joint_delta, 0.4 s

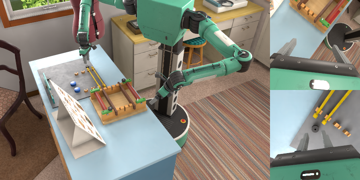R joints 65 94 -103 121 70 -57 -73, 333 -501 73, 0 0 -100, 96 27 0, 39. L joints 77 61 -85 103 109 -66 -57, 564 246 235, -3 -53 -85, -100 4 1, 110. Torso joints 780. Base. Camera 1602 760 1267, -64 -41 -65, -54 84 0

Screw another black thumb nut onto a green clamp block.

R478474486474481533514500
